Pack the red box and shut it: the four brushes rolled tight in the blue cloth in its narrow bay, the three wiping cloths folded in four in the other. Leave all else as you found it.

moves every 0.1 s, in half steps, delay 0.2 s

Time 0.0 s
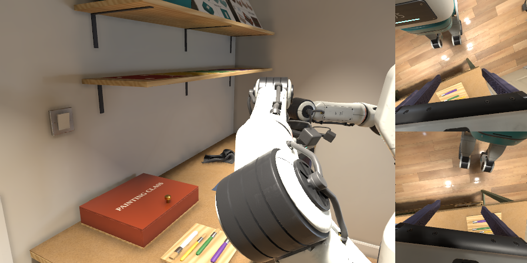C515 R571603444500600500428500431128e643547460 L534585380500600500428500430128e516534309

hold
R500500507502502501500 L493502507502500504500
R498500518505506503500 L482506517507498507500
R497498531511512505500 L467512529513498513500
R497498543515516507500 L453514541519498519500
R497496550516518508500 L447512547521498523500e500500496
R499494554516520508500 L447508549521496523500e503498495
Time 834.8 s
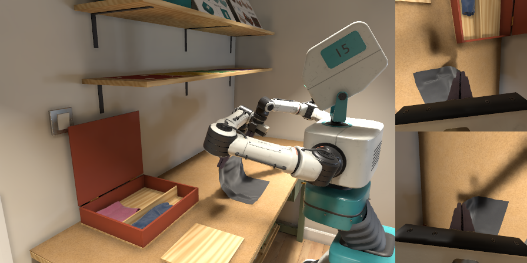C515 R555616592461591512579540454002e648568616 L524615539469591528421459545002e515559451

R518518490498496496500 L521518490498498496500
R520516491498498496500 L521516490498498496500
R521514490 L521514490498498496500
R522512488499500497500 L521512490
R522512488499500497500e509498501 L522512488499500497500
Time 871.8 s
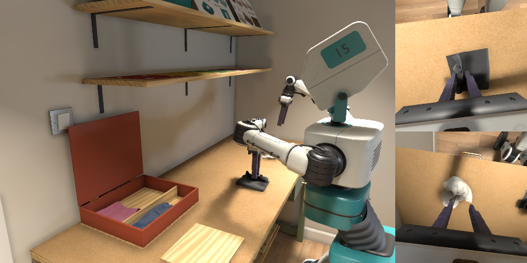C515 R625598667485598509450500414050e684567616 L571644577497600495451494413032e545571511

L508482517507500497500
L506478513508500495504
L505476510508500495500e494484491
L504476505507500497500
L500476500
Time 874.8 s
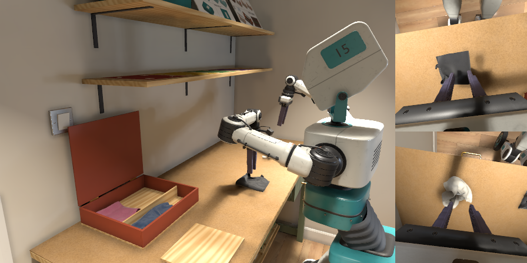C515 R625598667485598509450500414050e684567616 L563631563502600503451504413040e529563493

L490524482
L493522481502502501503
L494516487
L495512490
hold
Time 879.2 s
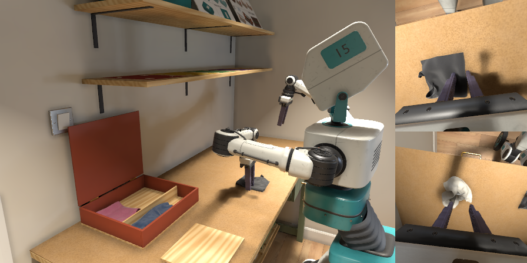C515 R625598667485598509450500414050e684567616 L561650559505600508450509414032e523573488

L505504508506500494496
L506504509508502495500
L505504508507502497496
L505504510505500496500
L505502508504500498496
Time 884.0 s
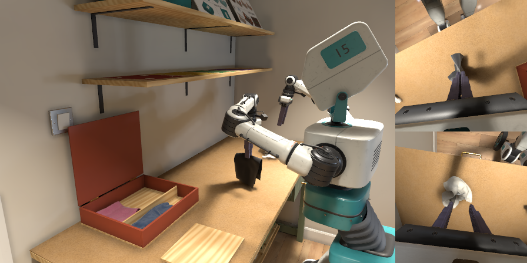C515 R624598667485598509450500414050e684567616 L558613564500600499427499431002e533557495

L474488477495516504500e493488481
L473488478495516504500
L473486478497514505500
L473486476497514505500
L473486476495514504500
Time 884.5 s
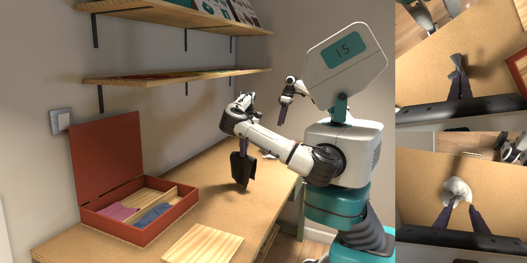C515 R625598667485598509450500414050e684567616 L550610558495600497418494442002e530554491

L473488478495514504500
L480490483498512503500e495488482
L487492487498508503500e500484486
L493496493499504502500e500490493
Le499498497
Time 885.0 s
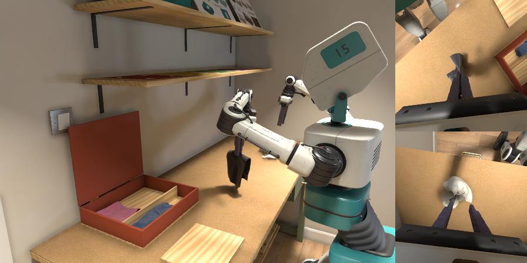C515 R624598667485598509450500414050e684567616 L544607552491599495412490453002e528552486

hold
hold
hold
hold
hold
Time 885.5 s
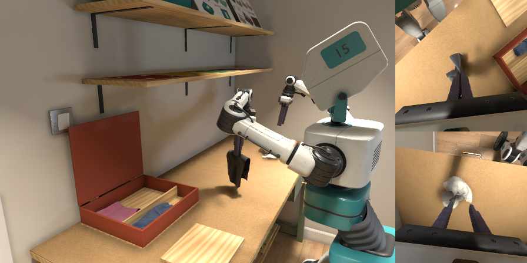C515 R625598667485598509450500414050e684567616 L543606552491599495412489454002e528551485

hold
hold
hold
hold
L493496493500504500500
L485492483499510502500
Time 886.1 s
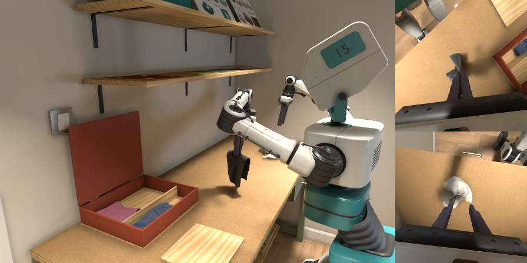C515 R625598667485598509450500414050e684567616 L543606552491599495412489454002e528551485

L474488474500514504500
L467484467498518506500e490482460
L464482463498520506500e493472455
L464484463498520503500e492482457
L464486463498520503500e489494458
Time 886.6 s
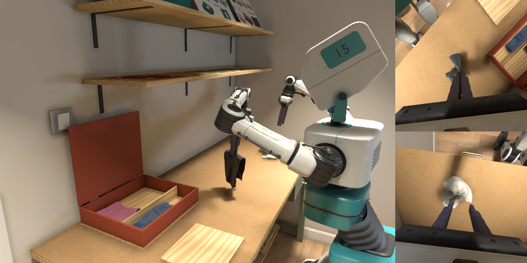C515 R624598667485598509450500414050e684567616 L537603546487599496407486465002e526550479

L463484465497520505500
L463482465498520506500
L464484463498518506500e493488455
L464484463498518506500e499480450
L466484464498520506500e498488454
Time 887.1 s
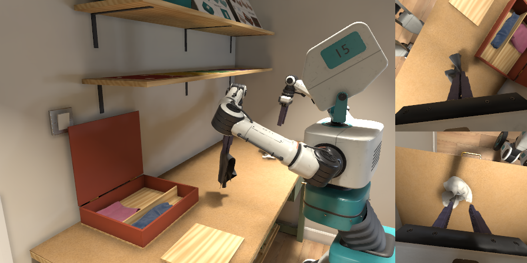C515 R625598667485598509450500414050e684567616 L527599536482598498403481483002e523547467

L464484463498520503500e495500456
L463484465498520503500e493504458
L460488470500518507500e493506458
L456492472501518510500
L453496477501518510500
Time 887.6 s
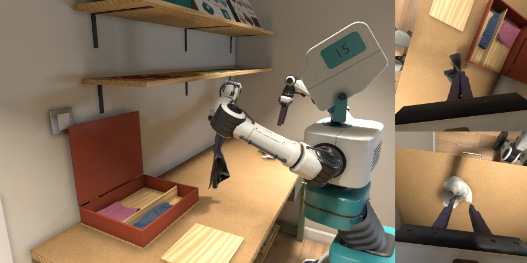C515 R625598667485598509450500414050e684567616 L517595526477597501403477501002e521545454

L450498482501518513500
L449500484503518514500
L450500482504518512500
L450500482504518512500
L448500481504518512500
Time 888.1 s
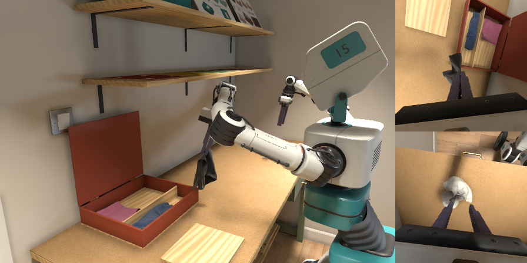C515 R625598667485598509450500414050e684567616 L504594521467594507407466517002e520549444

L450500482503518514500
L450498482503518514500e502514459
L450498482504518512500
L450500482504518512500
L448502481504516512500
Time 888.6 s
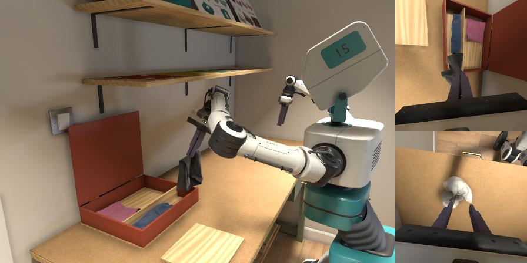C515 R625598667485598509450500414050e684567616 L490594516459589517416455531002e519554433

L450500482504516512500
L459500486502514511500
L473500490500510507500
L486498496
L496498500502502501500
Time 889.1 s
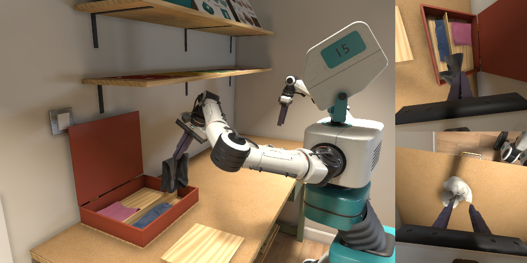C515 R625598667485598509450500414050e684567616 L477594511453584526426446542002e520560423

L500500500
hold
hold
hold
L500500500
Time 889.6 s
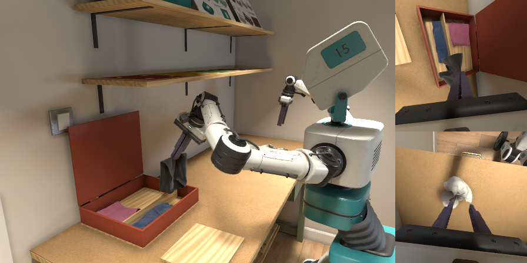C515 R625598667485598509450500414050e684567616 L476594511453584528428445542002e520561422

hold
L496504502
L491510506
L487516509
L483518508501500503500
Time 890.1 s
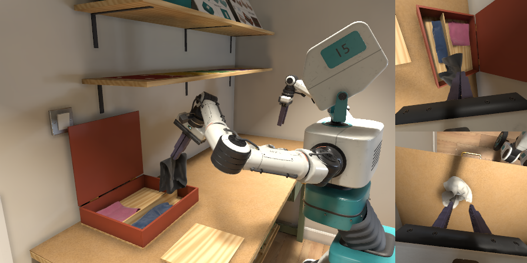C515 R625598667485598509450500414050e684567616 L475595511453584528428446542002e520561422

L480520509502500504500
L482520510
L481520512
L481520512501500503500
L482520510
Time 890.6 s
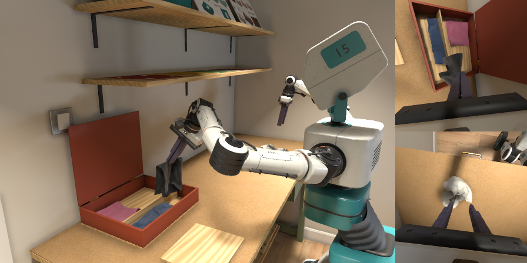C515 R625598667485598509450500414050e684567616 L471600514452583528428444542002e519562424

L482520510503500502500
L481518512
L478516512
L478514512
L478516512499500502500
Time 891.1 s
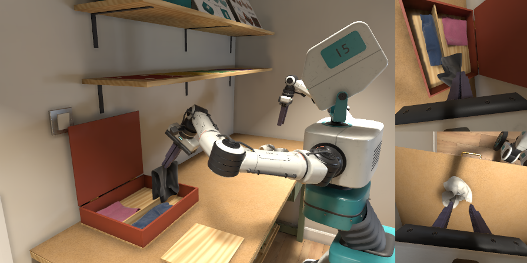C515 R625598667485598509450500414050e684567616 L466605517451582529429443541002e518564426

L478514512
L477512514
L478514512
L480514513
L477512514
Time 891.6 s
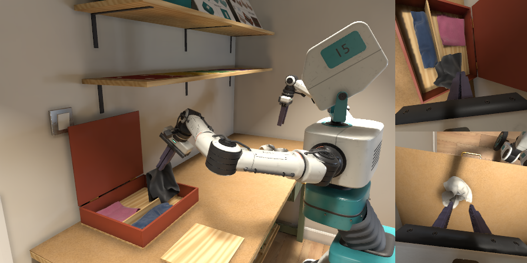C515 R625598667485598509450500414050e684567616 L459609521451582529429443541002e516566430

L477514514
L480514513
L479516510
L479518510
L481518512
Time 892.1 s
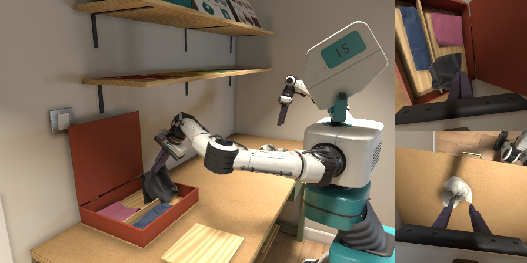C515 R625598667485598509450500414050e684567616 L453613524451582529429443541002e515567435

L481518512
L481520512
L481520512
L482520510
L482520510e498500518
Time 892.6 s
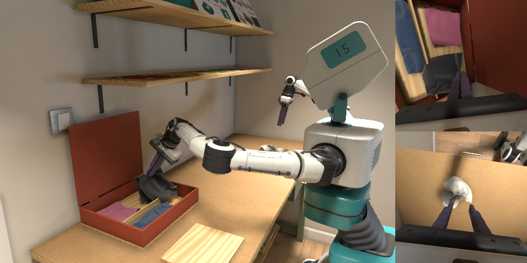C515 R625598667485598509450500414050e684567616 L448618527451582529429443541002e514569440

L481518512
L481516512
L482520510
L482520510
L484522511
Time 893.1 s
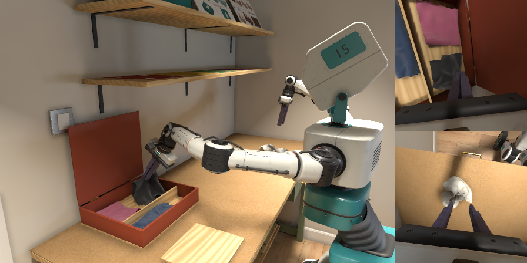C515 R625598667485598509449500414050e684567616 L443624530451582529429443541002e513570445

L485522509
L486524508
L486524508
L486524508
L487526509
